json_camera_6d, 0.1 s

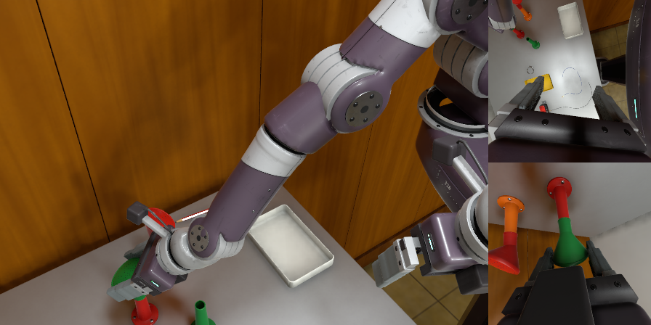R -198 189 865, -71 38 59, -22 68 -70, 64. L 206 123 586, -15 45 88, 98 -3 19, 94. Camera 872, 0 -71 -70
{"right": {"position": [-0.198, 0.189, 0.865], "rotation": [0.668, 0.629, 0.397, -0.222, 0.678, -0.700], "gripper": 0.064}, "left": {"position": [0.206, 0.123, 0.586], "rotation": [-0.107, -0.891, 0.441, 0.982, -0.025, 0.186], "gripper": 0.094}}

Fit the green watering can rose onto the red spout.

{"right": {"position": [-0.198, 0.189, 0.865], "rotation": [0.668, 0.629, 0.397, -0.222, 0.678, -0.700], "gripper": 0.082}, "left": {"position": [0.206, 0.123, 0.586], "rotation": [-0.106, -0.891, 0.441, 0.982, -0.025, 0.187], "gripper": 0.094}}
